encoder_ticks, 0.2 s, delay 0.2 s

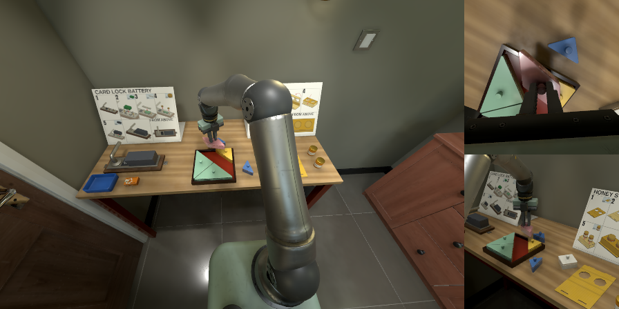R joints -11 36 15 83 -10 62 -6, 586 209 113, 0 0 -100, 56 -83 0, 14. Torso joints 441. Camera 10 146 650, 66 -4 -75, -6 -100 0
1921,2463,2214,2996,1937,2750,1976,14,441

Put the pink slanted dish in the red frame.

1911,2465,2246,3035,1909,2714,1882,0,442
